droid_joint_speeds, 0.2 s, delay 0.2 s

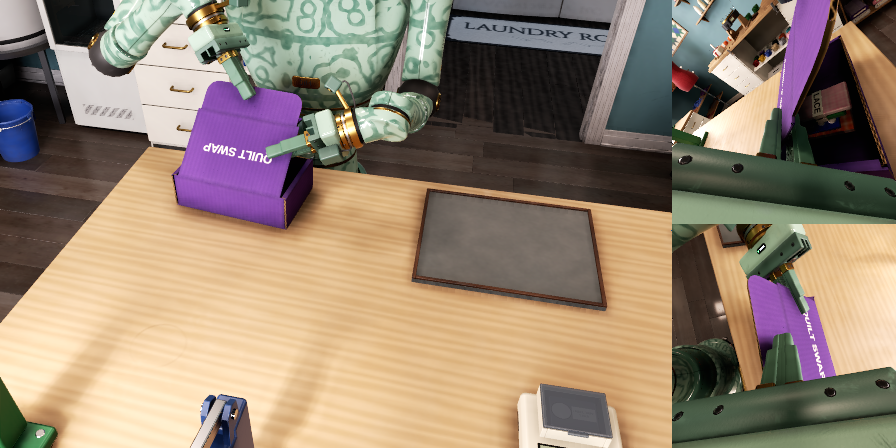R joints 40 31 -39 140 89 -112 23, 370 -52 1074, 33 56 -76, 94 -15 30, 0. L joints 12 0 -7 109 93 -97 -83, 435 13 995, 23 -92 -33, -63 12 -77, 7. Torso joints 388. Base. Camera 1326 295 1588, -76 -15 -63, -20 98 1

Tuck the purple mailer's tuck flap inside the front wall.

[-0.41, -0.19, -0.25, -0.01, -0.95, 0.27, -0.45, 1.00, -0.01, 0.00, 0.00, 0.01, 0.00, 0.00, 0.00, 1.00, 0.001, 0.000, 0.000, 0.00]
